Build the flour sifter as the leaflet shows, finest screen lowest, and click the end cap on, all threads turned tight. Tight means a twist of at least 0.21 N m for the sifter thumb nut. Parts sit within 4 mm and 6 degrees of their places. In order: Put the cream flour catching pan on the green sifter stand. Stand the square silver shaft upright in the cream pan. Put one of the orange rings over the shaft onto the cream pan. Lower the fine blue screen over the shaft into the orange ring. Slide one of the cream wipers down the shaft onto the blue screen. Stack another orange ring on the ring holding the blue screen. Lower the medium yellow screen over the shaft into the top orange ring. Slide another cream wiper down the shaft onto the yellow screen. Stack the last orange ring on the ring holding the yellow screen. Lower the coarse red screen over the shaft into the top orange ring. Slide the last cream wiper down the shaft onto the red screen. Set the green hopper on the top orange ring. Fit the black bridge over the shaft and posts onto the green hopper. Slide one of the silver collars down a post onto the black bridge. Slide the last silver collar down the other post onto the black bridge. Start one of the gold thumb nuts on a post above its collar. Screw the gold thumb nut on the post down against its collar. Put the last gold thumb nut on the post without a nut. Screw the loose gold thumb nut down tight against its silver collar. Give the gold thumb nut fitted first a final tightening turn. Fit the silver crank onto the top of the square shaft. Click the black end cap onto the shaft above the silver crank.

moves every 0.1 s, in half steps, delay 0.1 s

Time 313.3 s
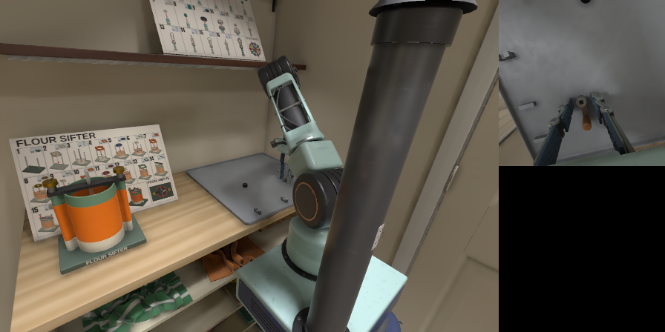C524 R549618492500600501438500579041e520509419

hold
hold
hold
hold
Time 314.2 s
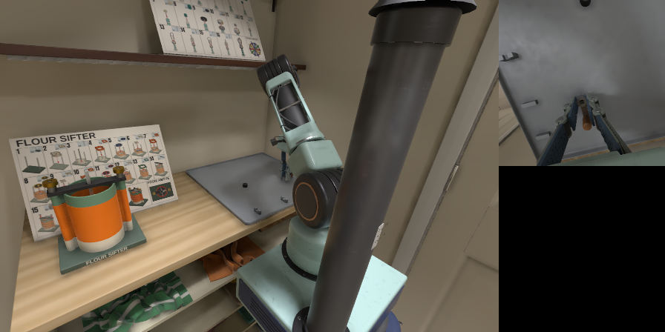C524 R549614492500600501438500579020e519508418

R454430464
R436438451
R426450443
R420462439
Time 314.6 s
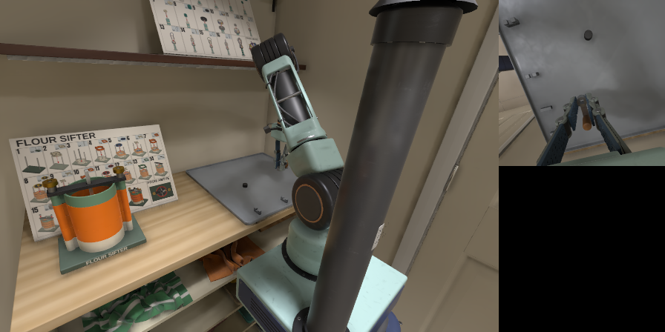C524 R538599484500600502439499579020e514497407

R418468437
R416470437
R418470437e475470432
R418470437
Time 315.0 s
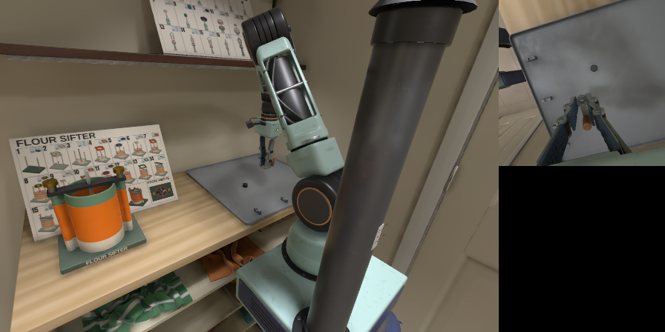C524 R518591469500600502439499579020e507486388

R416470437
R416470437
R416470437
R416470437
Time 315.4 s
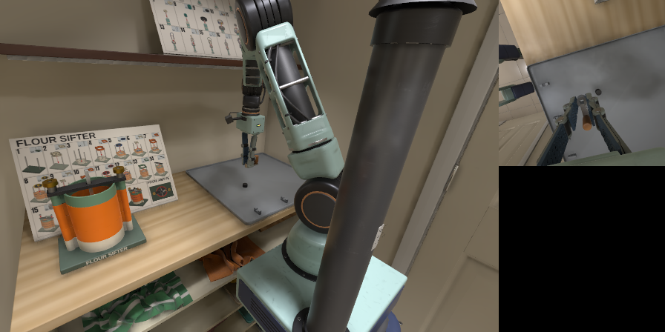C524 R499585455500600502439499579020e505480374

R417472435498498500500
R417470435
R418470439
R418470439e498492460
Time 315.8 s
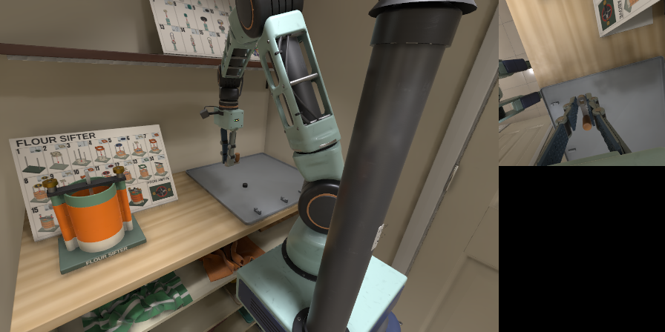C524 R481578442500600501438499579020e506477363

R416472437e496494462
R416472437e496496466
R418472437
R418470437
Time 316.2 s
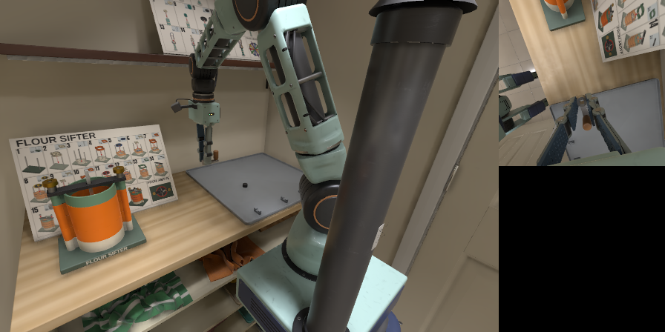C524 R464573430500600501438499579020e506476357

R416470437
R416470437
R418472437
R418472437
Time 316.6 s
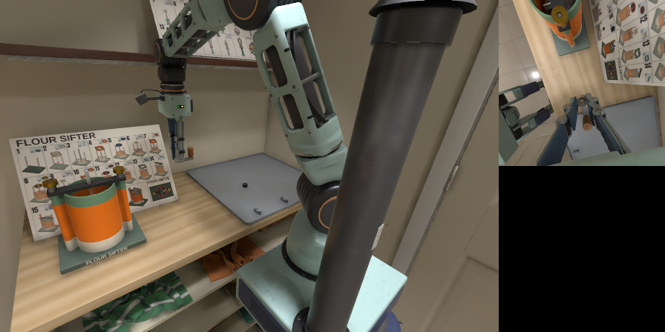C524 R444565414500600501438499579020e502477351

R416470437
R416472437
R418472437e462522478
R417476435
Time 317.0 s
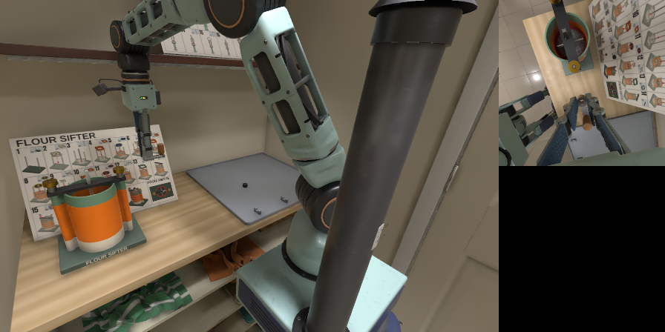C524 R425559401500600501438499579020e495481346

R417480435
R416488437
R420496439
R434506449
